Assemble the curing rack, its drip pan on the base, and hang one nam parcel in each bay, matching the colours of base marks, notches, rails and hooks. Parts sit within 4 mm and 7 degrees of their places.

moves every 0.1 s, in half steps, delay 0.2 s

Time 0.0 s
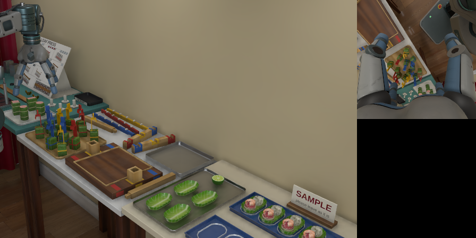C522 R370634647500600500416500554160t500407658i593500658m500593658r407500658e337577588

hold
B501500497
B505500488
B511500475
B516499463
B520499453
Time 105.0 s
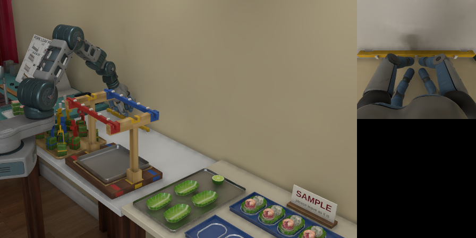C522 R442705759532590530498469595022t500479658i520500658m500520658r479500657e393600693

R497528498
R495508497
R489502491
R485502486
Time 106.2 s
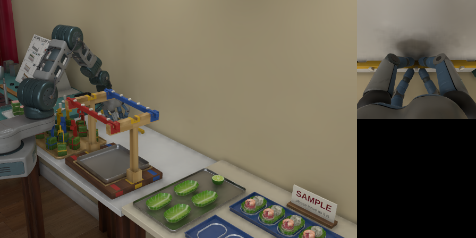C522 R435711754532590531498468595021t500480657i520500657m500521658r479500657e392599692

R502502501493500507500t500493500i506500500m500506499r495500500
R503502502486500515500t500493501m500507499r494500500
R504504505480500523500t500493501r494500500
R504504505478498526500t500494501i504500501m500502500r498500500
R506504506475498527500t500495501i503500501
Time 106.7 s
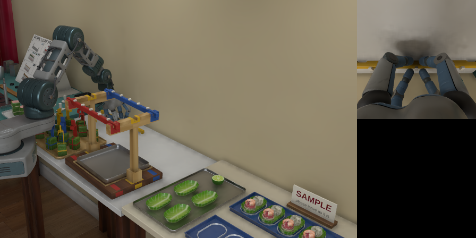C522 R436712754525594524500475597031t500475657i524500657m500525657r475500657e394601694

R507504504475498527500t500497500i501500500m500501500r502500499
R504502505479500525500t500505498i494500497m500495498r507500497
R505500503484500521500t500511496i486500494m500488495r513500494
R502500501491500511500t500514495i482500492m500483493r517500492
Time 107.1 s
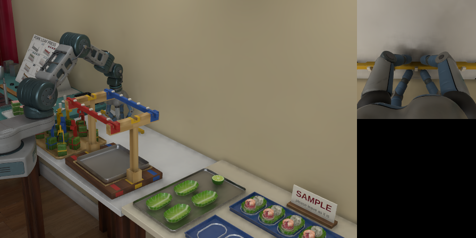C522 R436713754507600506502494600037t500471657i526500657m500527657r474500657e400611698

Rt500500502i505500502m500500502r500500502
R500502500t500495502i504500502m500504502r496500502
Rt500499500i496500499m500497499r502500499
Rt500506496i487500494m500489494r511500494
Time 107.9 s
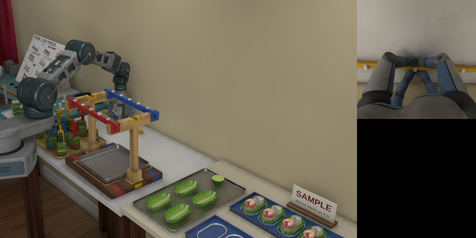C522 R436713754500600500502500600020t500480655i518500655m500518654r483500654e402615700

R500478500t500495503i507500503m500507503r492500503
R500458500t500494502i508500502m500508503r491500503
R498448499t500495502i507500503m500508503r491500503
R498452499t500498500i503500501m500504501r496500501
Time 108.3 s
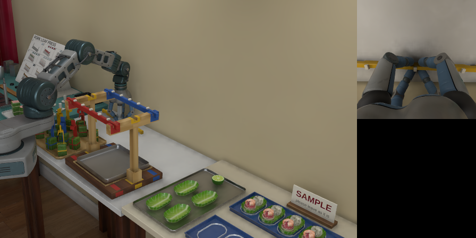C522 R436711755500600500502500600023t500478656i521500656m500520656r481500655e401614700

R500470500m500501500
hold
hold
hold
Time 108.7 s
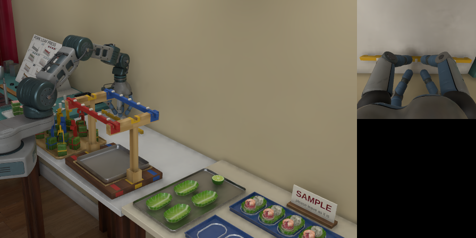C522 R436702754500600500502500600034t500474657i527500658m500527658r474500658e400610698

R504522493500502500500
R509544489500504500500
R510552488
R509544489500502500500t500505500i494500499m500494500r506500500
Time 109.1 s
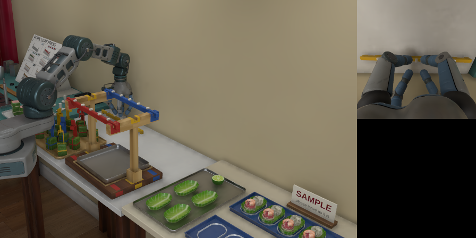C522 R437705754500600500503500600034t500474657i527500658m500526658r474500657e401612698

R504528493500502500500t500510500m500490500r510500500
Ri494500500m500495500r505500500
Rt500505500i495500500m500495500r505500500
Rt500499500m500500499r500500499
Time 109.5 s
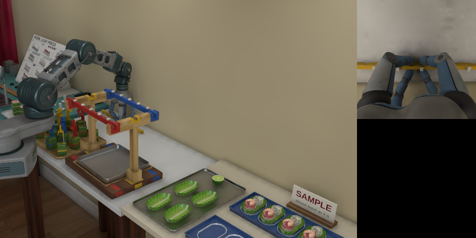C522 R439713752500600500505500600022t500480657i522500657m500521658r479500658e403614699

Rt500503499i498500499m500496498r504500498
Rt500508497i492500496m500489495r511500495
R500500500t500513494i485500492m500483492r518500492
Rt500513493i483500490m500481490r519500490
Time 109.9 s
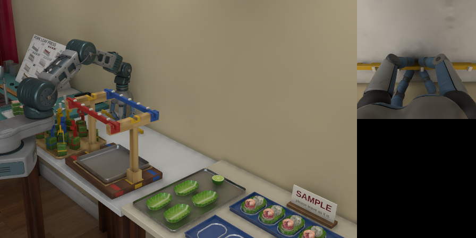C522 R438713752500600500505500600020t500481658i520500658m500520658r480500658e403614699

R500496500i483500491m500483491
R500478500i484500492r518500491
R501454496
R501428477
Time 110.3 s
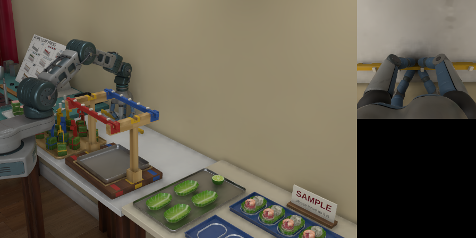C522 R438713752500600500505500600016t500483657i518500656m500518657r482500657e403614699

R500408452
R499396432
R499394421
R500394416
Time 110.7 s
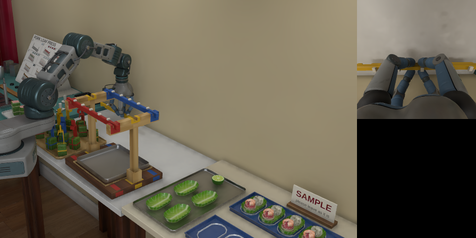C522 R439696746501600500505500600016t500483657i518500656m500518657r482500657e400600689

R501392415
R501392415
R499394413
R499394413
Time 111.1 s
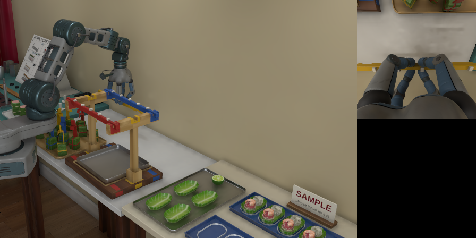C522 R439673728501600501505499600016t500483657i518500656m500518657r482500657e395586671

R501394415
R502394413
R501398407
R500406402
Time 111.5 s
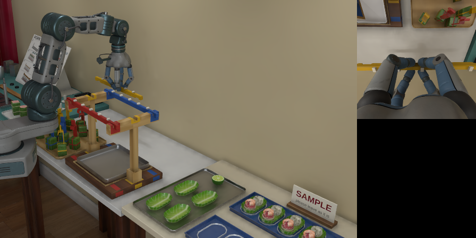C522 R440653712501600501505499600016t500483657i518500656m500518657r482500657e390581659

R501416396
R502440384e471492445
R501466374499502502500
R500490369
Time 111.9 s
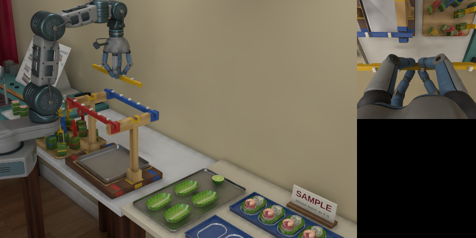C522 R441633692501600501505499600016t500483657i518500656m500518657r482500657e385578646

R501506364
R501516364
R501520367i485499492m499484492r518499491
R501524374i485499492m499484492r518499491
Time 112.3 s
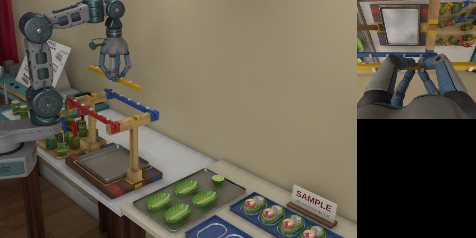C522 R442630664500600500506500600016t500483657i518500656m500518657r482500657e378577632

R500528387i485499492m499484492r518499491
R498534427i485499492m499484492r518499491
R500536467i485499492m499484492r518499490
R501524491i485499492m499484492r518499490
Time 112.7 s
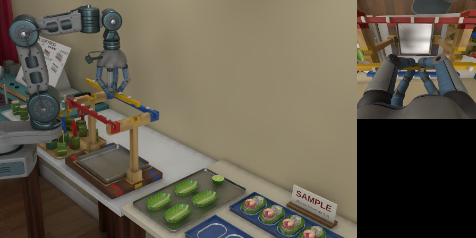C522 R443637636500600501506499600016t500483657i518500656m500518657r482500657e372578622

Ri485499492m499484492r518499490
Ri485499492m499484492r518499491
Ri485498492m499484492r518498491
Ri485498492m499484492r518498491
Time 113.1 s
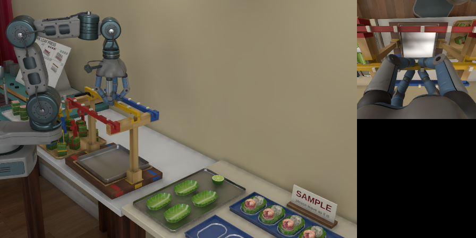C522 R443641633500600500506500600016t500483657i518500656m500518657r482500657e372578621

Ri485498492m499484492r518498490
R500502500500502500500i485498492m499484492r518498490
R503504499i485498492m499484492r518498490
R503510499500502500500i485498492m499484492r518498490
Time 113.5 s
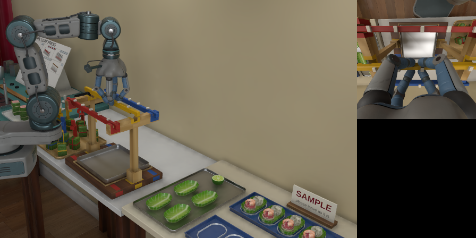C522 R443641633500600500506500600016t500483657i518500656m500518657r482500657e372578621

R501516498500502500500i485498492m499484492r518498490
R498520499i485498492m499484492r518498490
R500522500i485498492m499484492r518498491
R500520500t500506497i492499496m499492496r509499495
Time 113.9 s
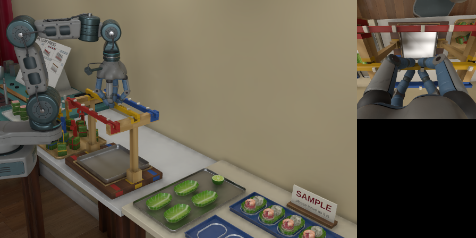C522 R443644633500600500507500600016t500483657i518500656m500518657r482500657e372578621

R500512500t500501500i501500500m500500499r500500499
Rt500498500i502500500m500502500r498500500
Rt500496500i504500500m500504500r496500500
Rt500489500i511500500m500510500r490500500
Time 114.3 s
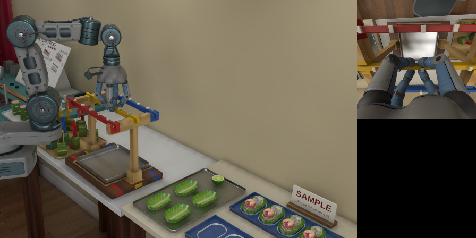C522 R443647633500600500507500600019t500481657i520500657m500520657r480500657e372578621

Rt500486500i514500500m500513500r487500500
Rt500489500i510500500m500510500r490500500
R500490500t500496500i504500500m500505500r495500500
R500474500r499500500
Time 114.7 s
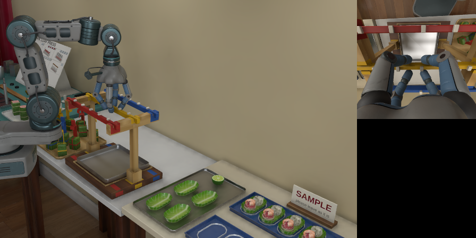C522 R443647633500600500507500600043t500468657i532500657m500531657r469500657e372578621

R500450500r501500500
R500422500
R496420499
R487440498
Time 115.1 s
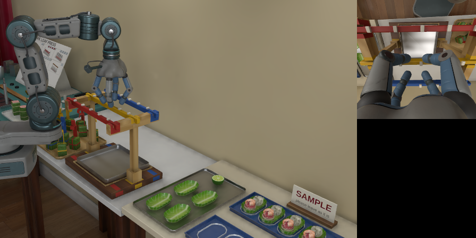C522 R443639633500600500507500600044t500468657i532500657m500532657r468500657e372578621

R485466497
hold
hold
hold
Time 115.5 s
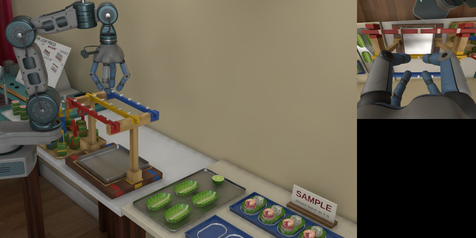C522 R441628633500600500507500600044t500468657i532500657m500532657r469500657e371578621

B496500503
B484500510
B472500517
B468499520
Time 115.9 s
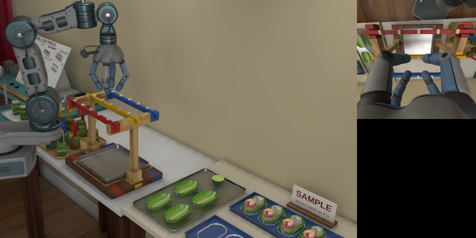C522 R439628633500600500506500600044t500468657i532500657m500532657r469500657e369578620

R497498501 B476500516
hold
hold
hold
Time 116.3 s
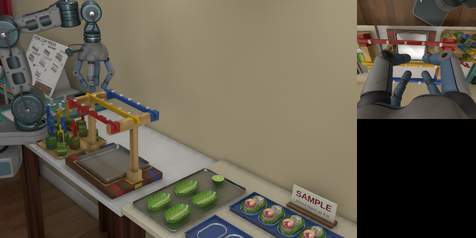C522 R427627635500600500502500600044t500468657i532500657m500532657r469500657e358578620

hold
hold
hold
hold
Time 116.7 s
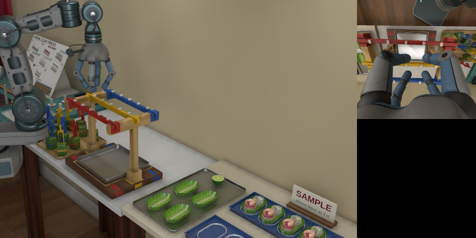C522 R427628635500600500502500600044t500468657i532500657m500532657r469500657e359578620

hold
R495494518t500508500i493500500m500493500r508500500
R491486542t500510500i490500500m500489500r510500500
R484476578t500501500i499500500m500499500r502500500
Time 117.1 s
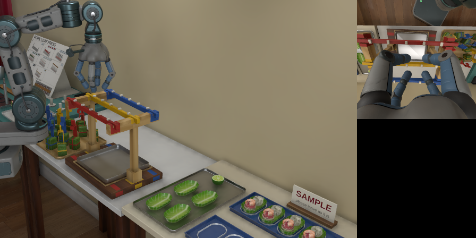C522 R427627636500600500502500600042t500469657i531500657m500531657r470500657e359578620

R480474604500502500500t500505498i493500498m500492497r508500497
R476478621500514500500t500503500i496500500m500497500r503500500
R475488622500526500500i497500501m500497501
R476510621502534501500i498500502m500499502
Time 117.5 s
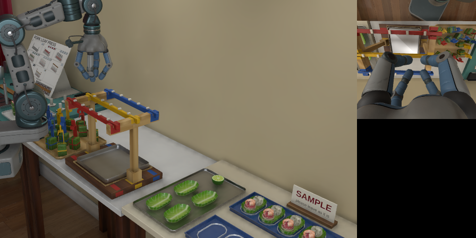C522 R423622657500600500506500600027t500477656i523500656m500523656r478500656e360578627

R476536616502538501500t500502499i497500499m500497499r503500499
R480564604502538501500t500507497i489500495m500489495r511500495
R481584591501538498500t500500501i499500500m500499500r500500501
R486596577501538498500t500498501
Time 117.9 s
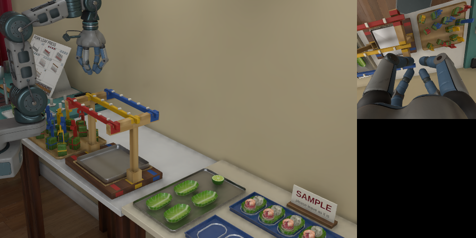C522 R417627679500600499529501596023t500479657i521500657m500521657r480500657e361577635

R486602569501536498500i505500503r494500503
R488610562503534499500
R490608551503528499500
R495586530501518498500
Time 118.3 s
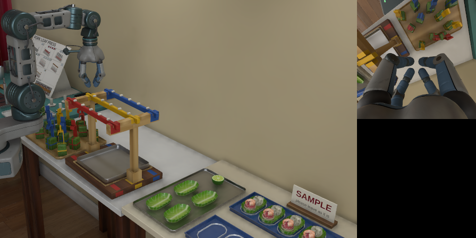C522 R413648695500600499553501585022t500479657i520500657m500520657r480500658e361577644

R498560511
R500530500
hold
R501502498502500501500
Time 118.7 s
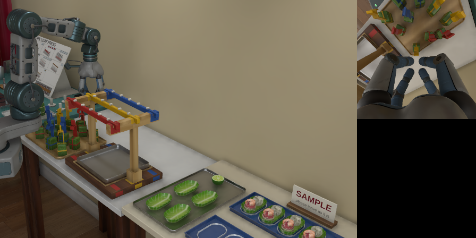C522 R412664701500600499562500578023t500479657i521500658m500521657r479500658e364578651

hold
R501500498
hold
hold
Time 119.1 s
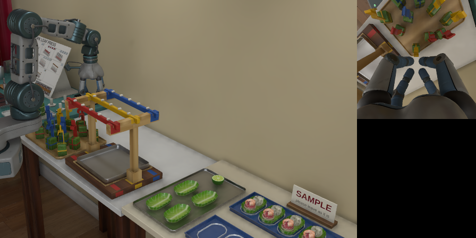C522 R412665701500600500562500578023t500479657i521500658m500521657r479500658e364578651

R501504498
R500518500e495518504
R500534500e495536504
R500544500e499544502
R500542500e500542500
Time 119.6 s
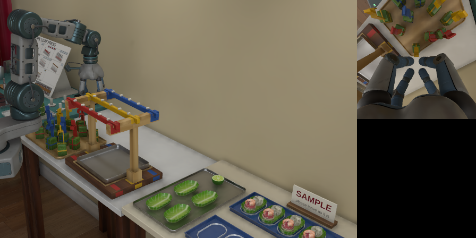C522 R412668701500600500562500578023t500479657i521500658m500521657r479500658e364581652

R500534500e498540499
R500518500e498524499
hold
hold
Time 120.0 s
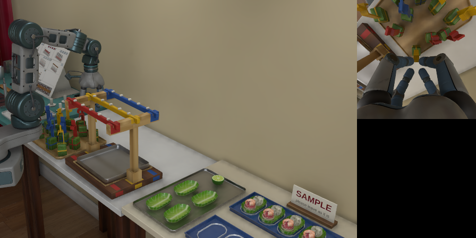C522 R412676701500600500562500578023t500479657i521500658m500521657r479500658e364589651

hold
hold
R498518499500498500500
R498534499
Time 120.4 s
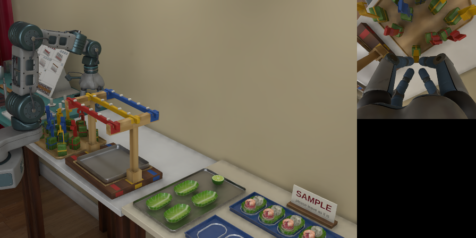C522 R412676701500600500562500578023t500479657i521500658m500521657r479500658e364589652

R501538498
R501532498t500504500i495500500m500495500r506500500
R500520500
R500508500t500505500i495500500
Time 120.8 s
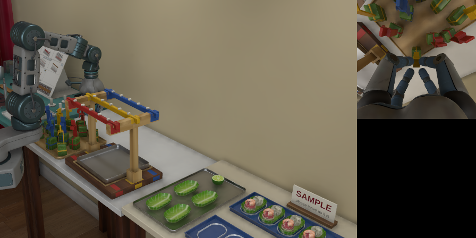C522 R412683700500600500562500579022t500479657i521500658m500520657r479500658e366589653

Rt500501500i498500499m500498499r503500499
R500500500t500504498i493500497m500494497r507500497
Rt500501500i497500499m500498499r503500499
Rt500504498i493500497m500494497r507500497
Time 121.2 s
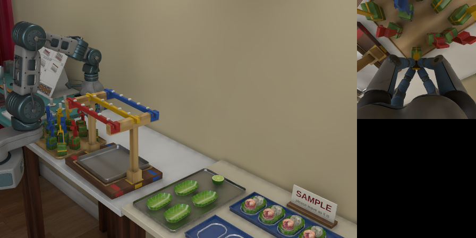C522 R412684700500600500562500579014t500483657i516500657m500516657r484500658e366589653

Rt500507497i490500495m500490495r510500495
Ri488500494m500489495r511500494
R500496500
R500478500i490500495
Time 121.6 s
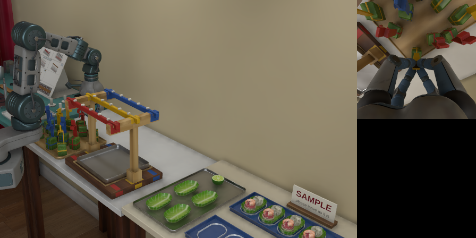C522 R412684701500600500562500579010t500485657i514500657m500514656r487500657e366589654

R498452499
R498416496502496497500
R494386494504494493500
R489372491508490488500
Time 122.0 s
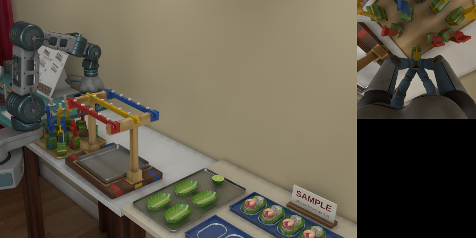C522 R412677700500600500561499579010t500485657i514500656m500514656r487500656e364589652

R485372486512486486500
R484372480513484484500
R487372477511484483500
R489374469511484483500
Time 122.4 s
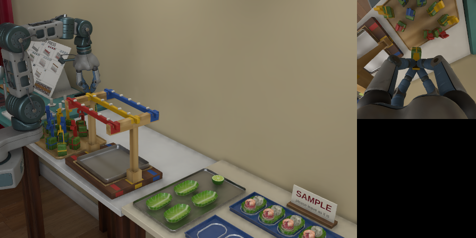C522 R409647698510599510552486584010t500485657i514500656m500514656r487500656e353589639

R491378458509484482500
R503386437509484482500
R509396427508484481500
R524416413497486486500
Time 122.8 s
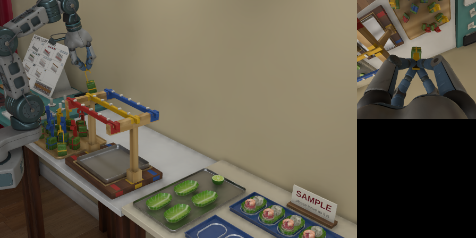C522 R408621689521596520540473588010t500485657i514500656m500514656r487500656e346591634

R532434404488486490500
R540462399483486493500
R542482392482488495500
R543494387482488495500
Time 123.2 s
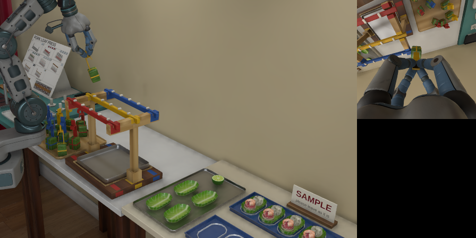C522 R415606670527595518527475593010t500485657i514500656m500514656r487500656e350591629

R542498389483488493500e511500476
R542500389483488493500
R542502389480488494500
R542502389480486494500
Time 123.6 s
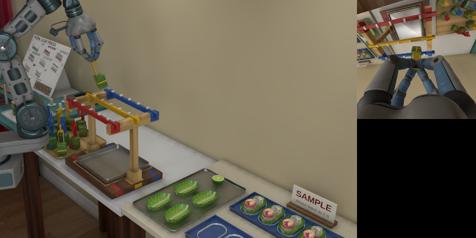C522 R425605646530595509518485597010t500485657i514500656m500514656r487500656e353591623

R541502390482486495500
R543512394486490500500
R547526406488492507500
R546552437494496520500
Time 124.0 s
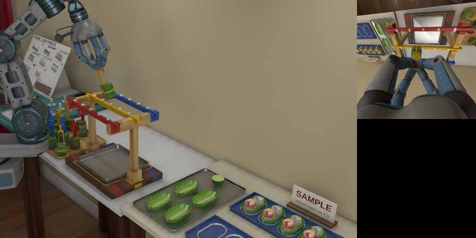C522 R434607623532595500508497600010t500485657i514500656m500514656r487500656e358590616

R544578469500498529500r509500496
R545598489503500535500
R541602496503502535500
R527584499502502525500
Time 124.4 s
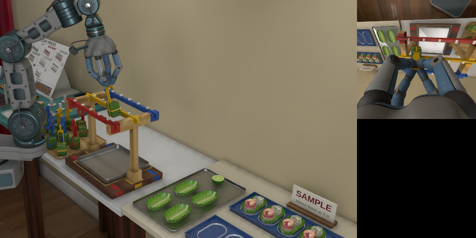C522 R444622614513599499505500600010t500485657i514500656m500514656r487500657e371588612

R513558502501500513500
R503528499
hold
hold
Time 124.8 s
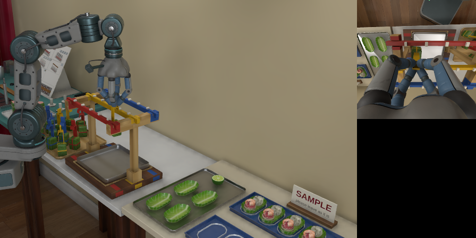C522 R448636614500600500506500600010t500485657i514500656m500514656r487500657e378589612

hold
hold
R513500513500498500500
R525500524500496500500
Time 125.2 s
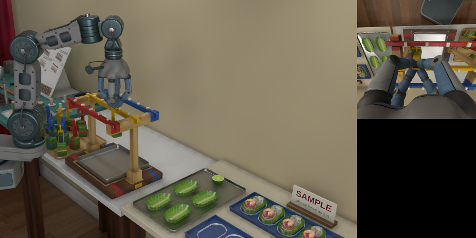C522 R448636614500600500506500600010t500485657i514500656m500514656r487500657e378589612

R532508531500494500500
R532516528500494500500t500505498i492500496m500492496r507500497
R520524518t500502499i497500499m500497499r502500499
R507526507t500499500i501500500m500501500r499500500
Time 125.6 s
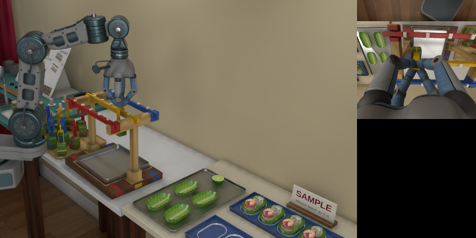C522 R454638620500600500502500600010t500485657i514500656m500514656r487500657e384590614

R500518500t500497500i503500500m500503500r497500500
Rt500496500i504500500m500504500r496500500
hold
Ri503500500r497500500
